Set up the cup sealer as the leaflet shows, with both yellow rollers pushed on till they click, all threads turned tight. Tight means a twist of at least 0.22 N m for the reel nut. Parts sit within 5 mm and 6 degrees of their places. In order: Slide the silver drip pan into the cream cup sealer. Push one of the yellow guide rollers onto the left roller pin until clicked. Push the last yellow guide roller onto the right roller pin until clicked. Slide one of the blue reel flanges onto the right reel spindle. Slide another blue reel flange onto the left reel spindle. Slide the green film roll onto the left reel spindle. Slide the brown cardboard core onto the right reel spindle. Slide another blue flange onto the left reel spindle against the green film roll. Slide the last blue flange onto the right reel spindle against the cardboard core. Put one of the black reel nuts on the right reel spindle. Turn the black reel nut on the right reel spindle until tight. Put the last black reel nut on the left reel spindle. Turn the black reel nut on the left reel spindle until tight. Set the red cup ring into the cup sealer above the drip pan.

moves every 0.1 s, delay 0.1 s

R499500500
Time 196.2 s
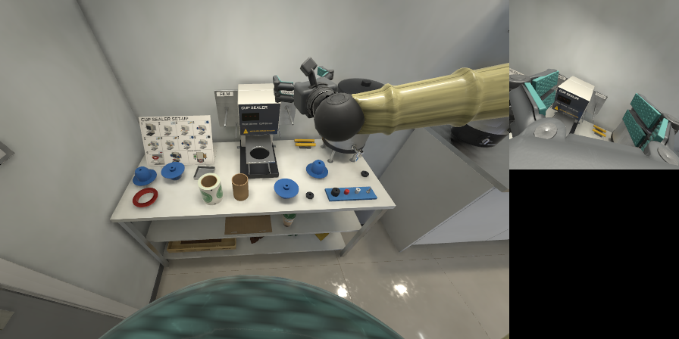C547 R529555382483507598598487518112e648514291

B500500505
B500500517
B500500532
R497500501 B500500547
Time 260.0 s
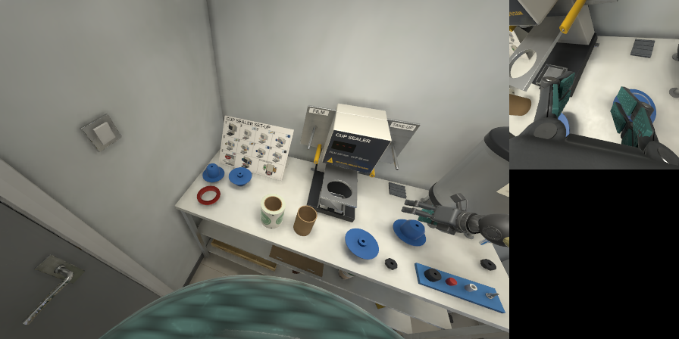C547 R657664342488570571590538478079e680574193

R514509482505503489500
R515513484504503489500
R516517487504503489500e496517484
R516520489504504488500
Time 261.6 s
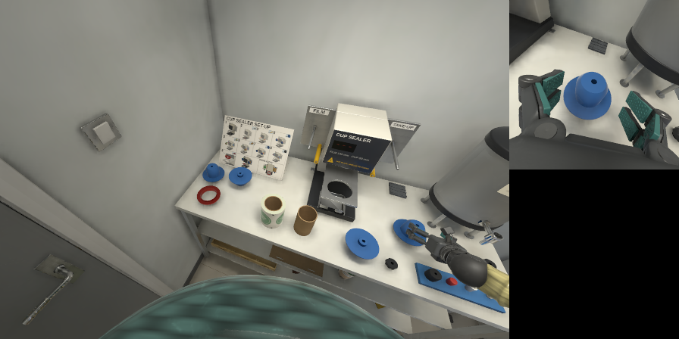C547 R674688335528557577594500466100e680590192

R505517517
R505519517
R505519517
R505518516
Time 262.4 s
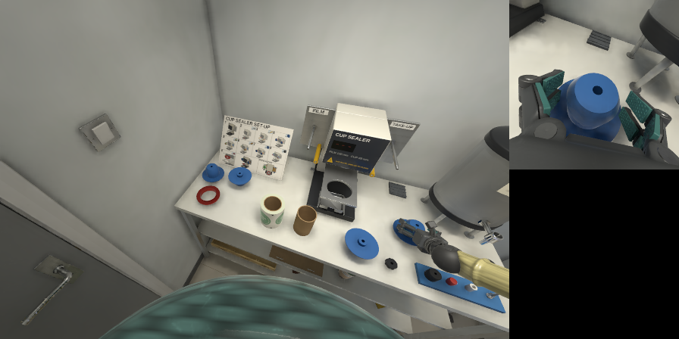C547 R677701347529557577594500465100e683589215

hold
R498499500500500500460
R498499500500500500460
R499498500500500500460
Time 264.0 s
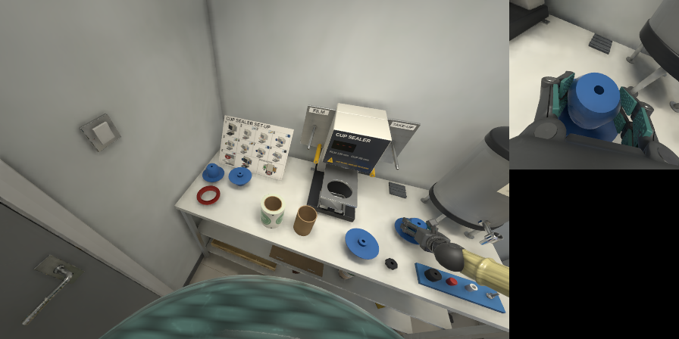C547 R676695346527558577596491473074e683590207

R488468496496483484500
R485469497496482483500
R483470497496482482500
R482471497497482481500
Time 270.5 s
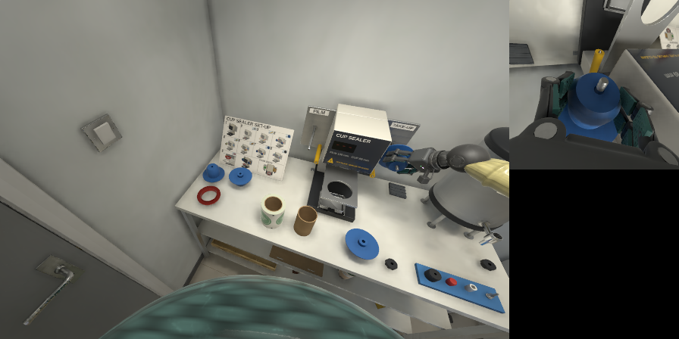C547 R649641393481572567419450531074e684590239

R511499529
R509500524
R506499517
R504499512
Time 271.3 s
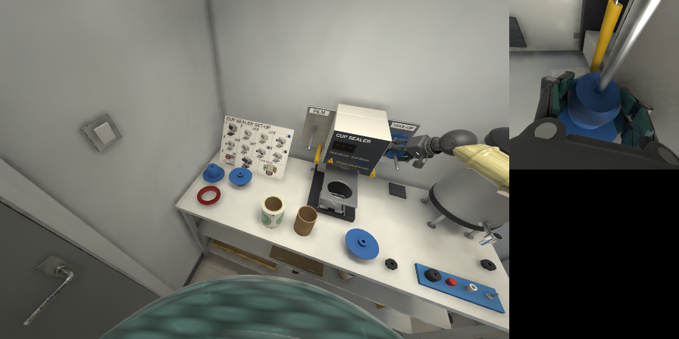C547 R655641409481572567420450532074e682596251

R499500500
hold
R499499500500500500500
hold
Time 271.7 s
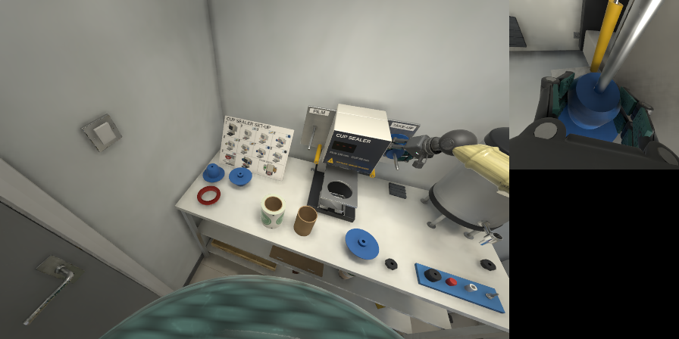C547 R655641409482572567420450532074e682596251

R499500500500500500514
R500500501
R500499502
hold
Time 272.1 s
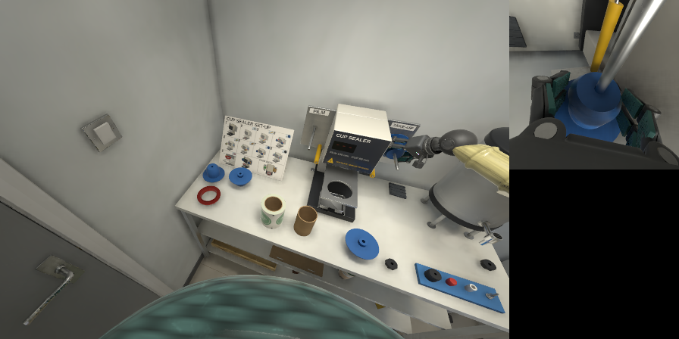C547 R655641409481572567420450532088e682596251

hold
hold
hold
hold
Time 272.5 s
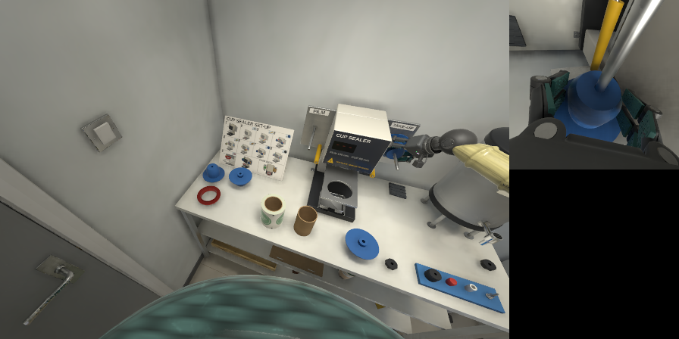C547 R655641409482572567420450532088e682596251

hold
hold
R501493493
R503485486
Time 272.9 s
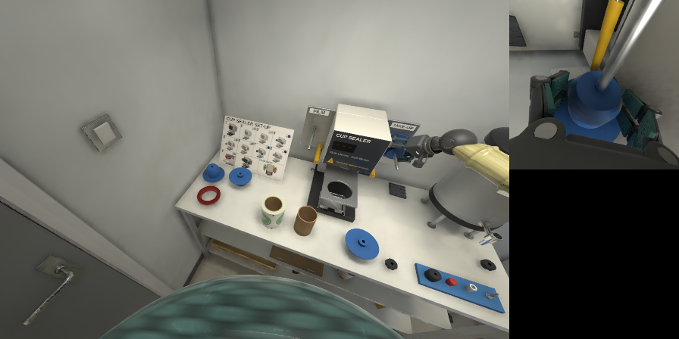C547 R655640409481572567420450532088e682595250

R504478481
R504475477499500501500
R498473475497500507500
R491471474494501515500
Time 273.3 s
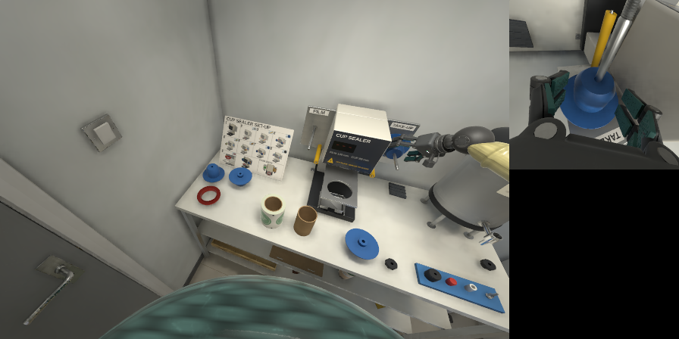C547 R657631400480572567421448532088e684588241

R484469477490500520500
R478468481487498522500
R472469487485497522500
R468471490483498522500
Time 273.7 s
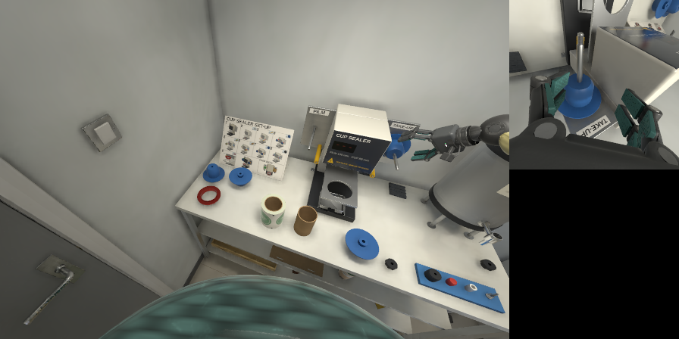C547 R649618390459573555438433542088e684586240

R464472491482499521500
R460474492481499520500
R457477495481499519500
R454481498480500517500
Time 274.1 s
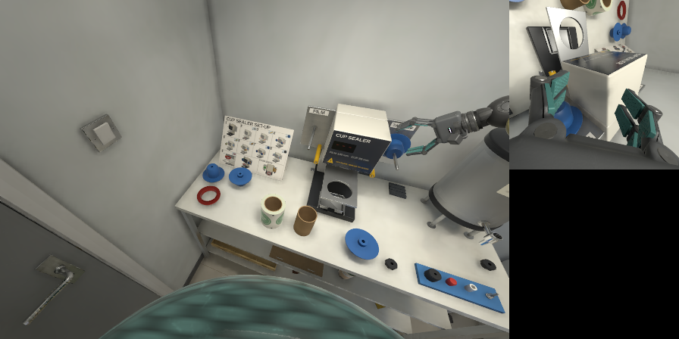C547 R633606386436569535459431560088e683588250

R451484499479502515500
R449487500479503514500
R446491501479503512500
R446495503480504511500
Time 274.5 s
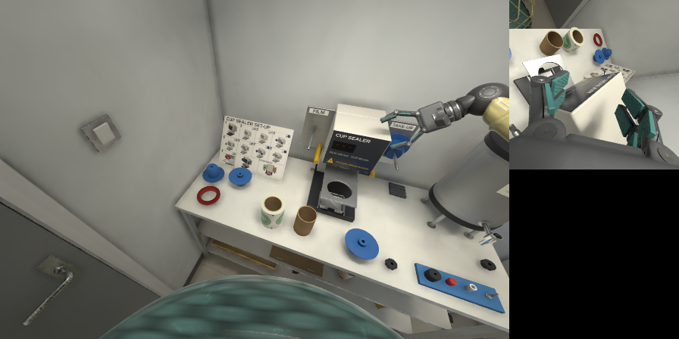C547 R612600386423561517476447581088e680591262

R445498504481505509500e490510529
R445501505481506508512e489511529
R444505507482507507500e489509527
R444507508484507505500e488508527
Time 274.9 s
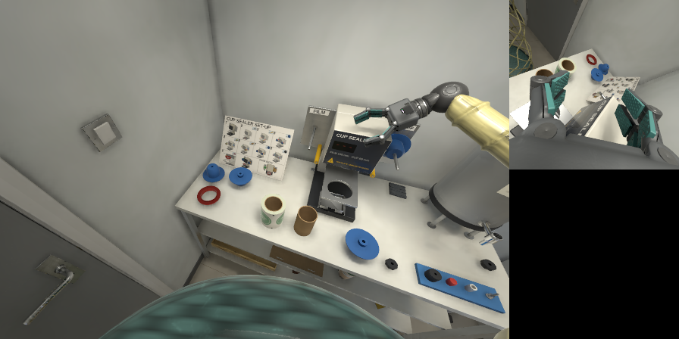C547 R588600388416554507489471595093e675594275

R442511508484508503500e487508528
R442513509485509502500e486507528
R444515510486509502500e485507528
R445516510488509501500e484506528
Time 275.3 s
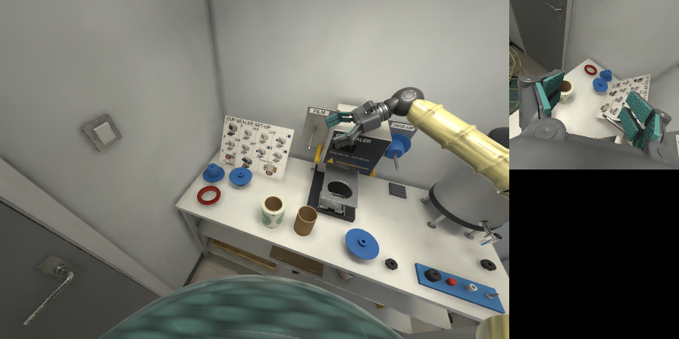C547 R563605392415552504502495600100e669598288

R445519511489510500500
R445521512489511500500
R445524513490511499500
R447525513492511499500
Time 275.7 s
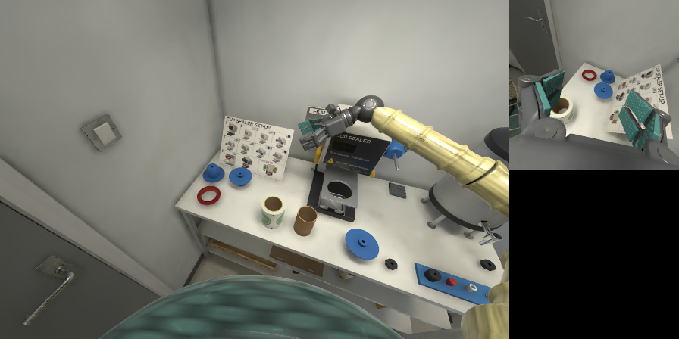C547 R539614397415553507517513598100e661600301

R448526513493512498500
R449527513494512498500e476503529
R449528514495512498500
R450530514496513497500
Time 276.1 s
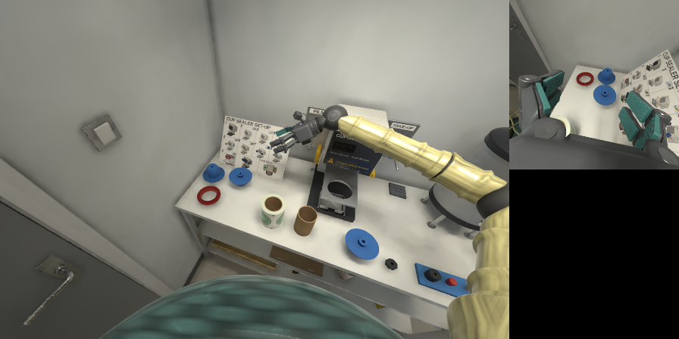C547 R513628403419556516535525590100e650601314

R451530514497513497500
R452531514498512497500e469496530
R454532514499512497500e467499529
R456532515500513497500e463501529
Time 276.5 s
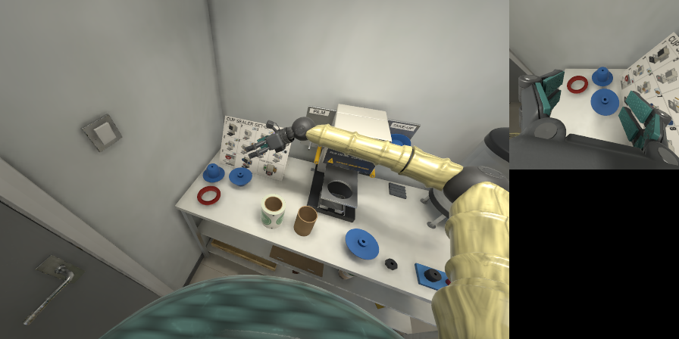C547 R495639409425560526550527582100e636599328

R457533515501512497500e461507527
R457534514502512496500e461516523
R459536514503512496500e458525520
R460536515504511496500e457533516
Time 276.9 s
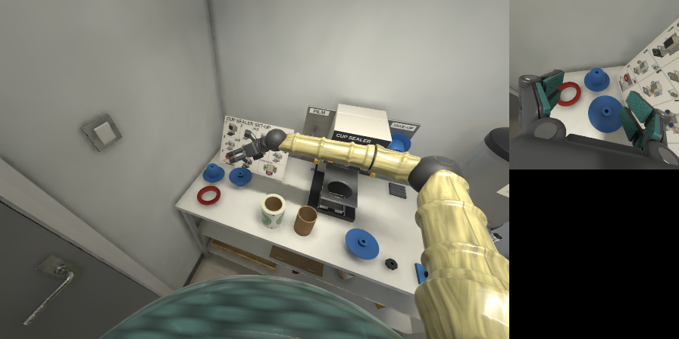C547 R475654415433564539565524572100e618606338

R461537516506511496500
R461538516508510496500
R463540516510508495500
R466540516511506494500
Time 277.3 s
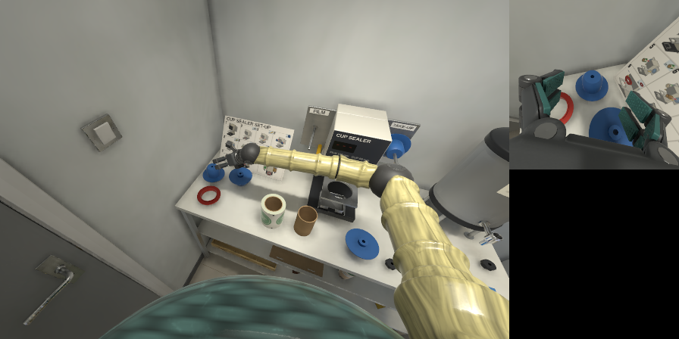C547 R458670421443563553576515564100e598622343

R472537514511504494500e460536498
R479532512509502496500e469531496
R488523509506501498500
R495514505504500499500
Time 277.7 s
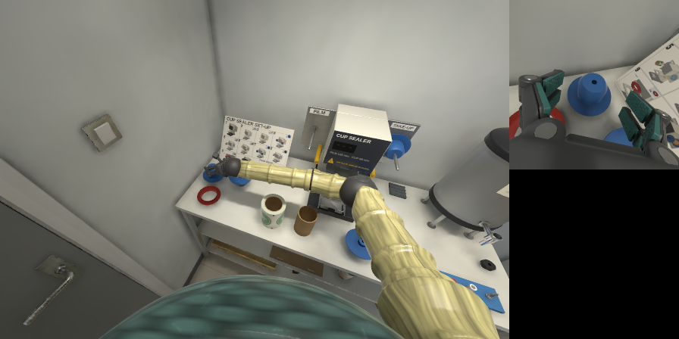C547 R446685427450559563579502561100e584633343

R500506503
R500503501
hold
hold
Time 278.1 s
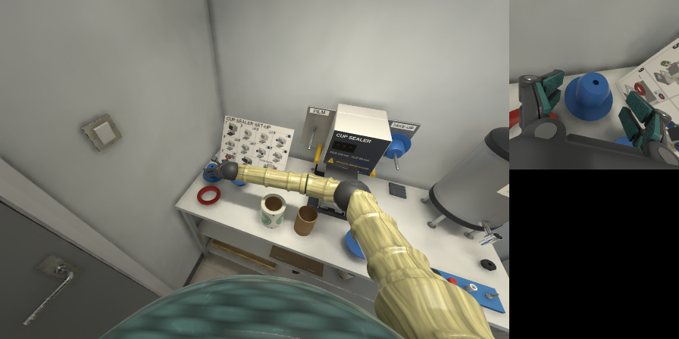C547 R445688428450557565579500561100e582635342

hold
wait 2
R501500500
hold
hold
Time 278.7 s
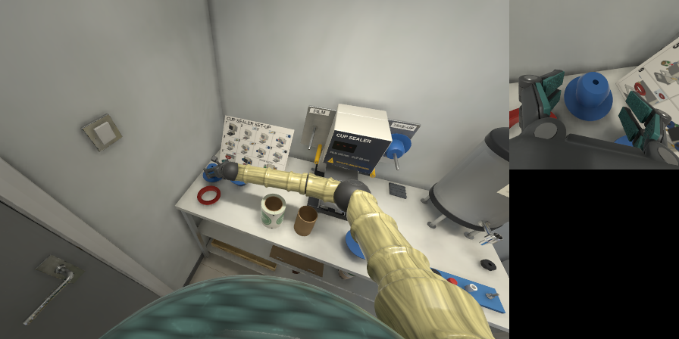C547 R446688428450557565579500561100e583635342

hold
R496505505
R493511511
R491516514
R490518514
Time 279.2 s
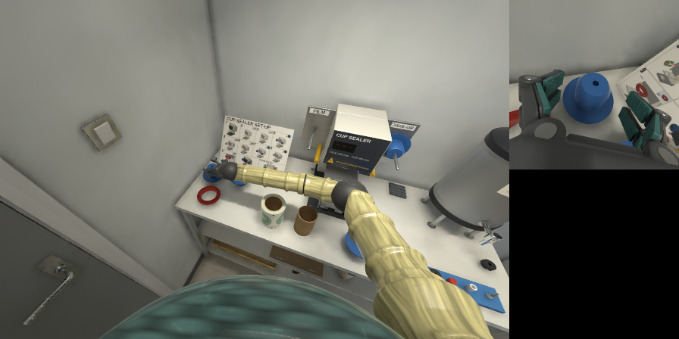C547 R444691431450558565579500561100e578636343

R489518513
R491517513
R492514510
R495509506
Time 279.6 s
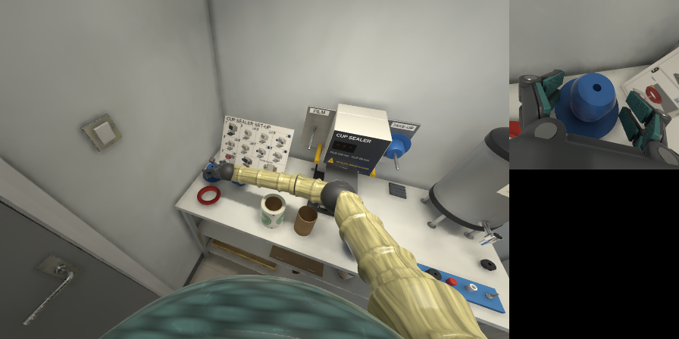C547 R439699437450558565579500561100e570638343

R498504503
R500501501
hold
R500500499500500500460
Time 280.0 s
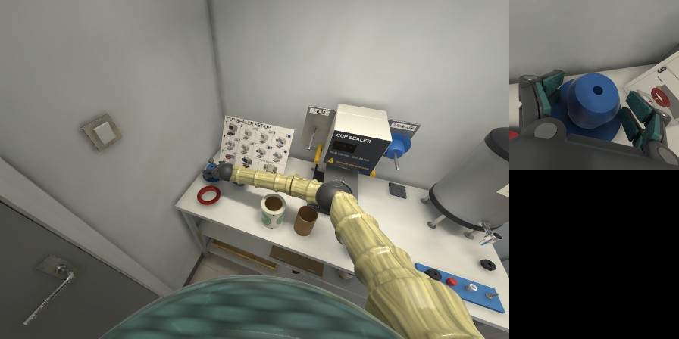C547 R438701438450557565579500561100e568638343

R500500500500500500460
R500500500500500500460
R500500500500500500460
R500500500500500500490
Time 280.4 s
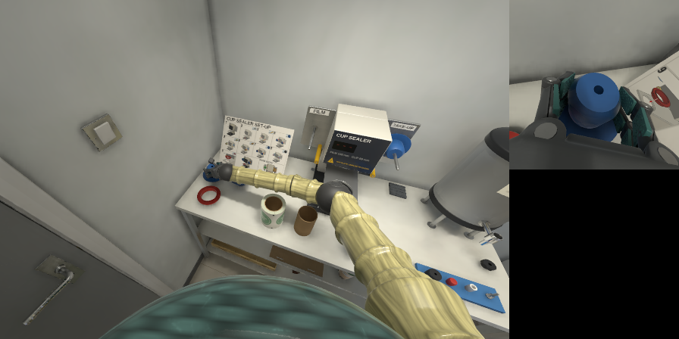C547 R438701438450557565579500561073e568638343

R500500500500500500490
R500500500500500500490
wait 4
R500491499501500497500
R502482499502499492500
R508474496504498484500e503470513
